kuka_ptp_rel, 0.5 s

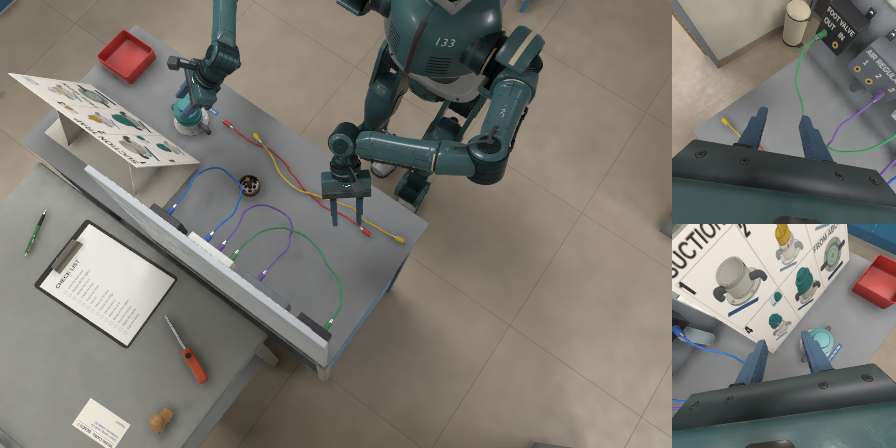R joints 91 61 -83 100 -125 90 76, 558 -402 1087, 47 -40 -79, -64 -77 1, 47. L joints 109 15 -106 89 -107 95 111, 559 105 1089, 47 40 -78, 64 -77 -1, 45. Torso joints 425. Base. Camera 933 321 2431, -25 -16 -95, -59 81 2

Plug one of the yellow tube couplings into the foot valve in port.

R: PTP_REL {A1 -0.13, A2 -0.14, A3 -0.06, A4 -0.40, A5 -0.03, A6 -0.25, A7 -0.15}
L: PTP_REL {A1 -0.12, A2 -0.22, A3 -0.04, A4 -0.37, A5 0.00, A6 -0.06, A7 -0.15}
SET_base({forward -111.6, left 59.8, turn_left 0.00})
